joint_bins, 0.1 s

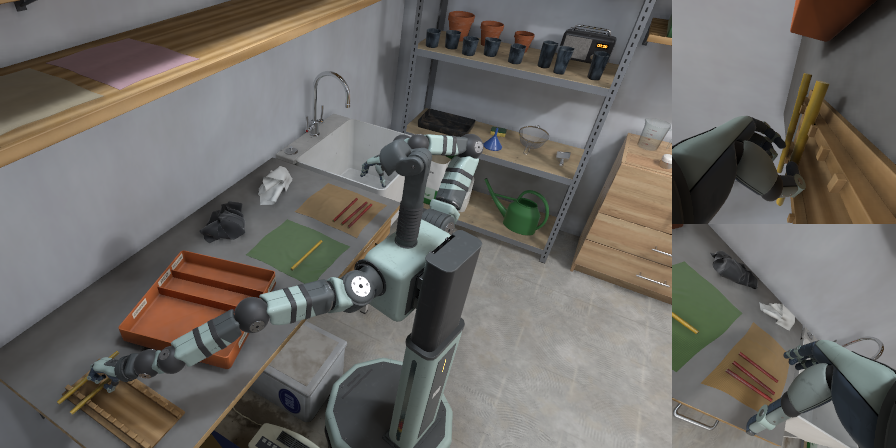R joints 170 52 68 129 84 -28 -16, 361 -220 1105, 1 1 -100, 100 0 1, 81, tips 13 -10 103, 18 89 104, 3 90 105, -11 90 102. L joints 123 65 -31 38 -28 -5 -42, 436 830 884, 19 53 -83, -92 -19 -34, 13, tips 14 -21 90, 15 -57 92, 6 -37 62, -8 -34 55. Torso joints 625. Base. Camera -506 944 2039, 52 -58 -62, -73 -68 3

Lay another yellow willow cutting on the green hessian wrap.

128 128 128 128 128 128 128 255 128 128 128 128 128 128 128 128 128 128 128 128 120 130 135 124 128 128 128 42 128 128 128 128 128 128 128 128 128 128 128 128 128 128 128 128
